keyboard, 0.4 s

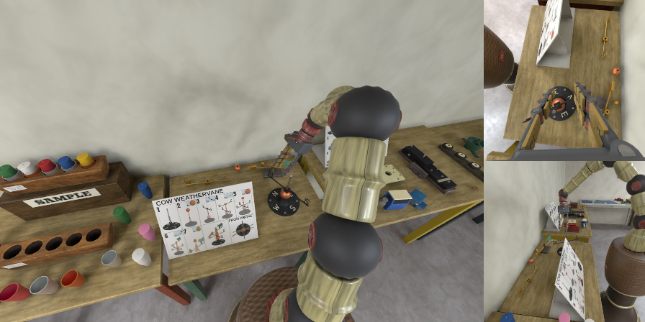R 187 697 593, -39 91 -15, -37 -1 93, 44. Base. Camera 1741, 0 74 67, 100 0 0

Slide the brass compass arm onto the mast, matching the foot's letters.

> a68 f17 w11 q26
